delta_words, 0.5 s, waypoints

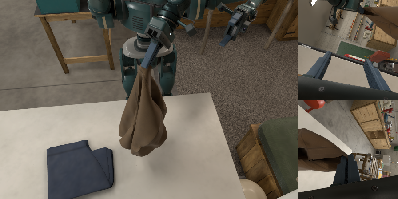R -8 469 458, -44 58 -68, -32 -81 -48, 3. L 267 488 622, -56 -16 -81, -12 99 -11, 69. Base. Camera 1086, 0 82 58, 100 0 0

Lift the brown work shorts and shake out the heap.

R up 1 tipaway 0 close 1 L left 4 up 16 near 30 tipnear 29 ccw 7 tipright 31 B500500500
